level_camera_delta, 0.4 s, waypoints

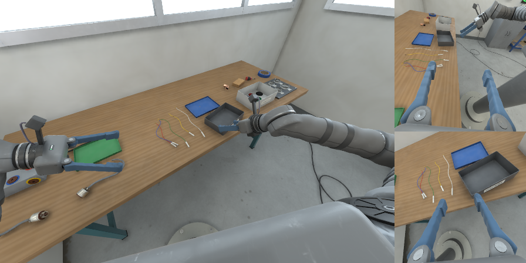R 149 450 432, -40 70 59, 88 11 47, 74. L -257 355 238, 82 43 38, 43 -2 -90, 124. Camera 604, 0 75 66, 100 0 0

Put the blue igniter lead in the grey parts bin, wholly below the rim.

R359538513490465481478 L500500500500500500500
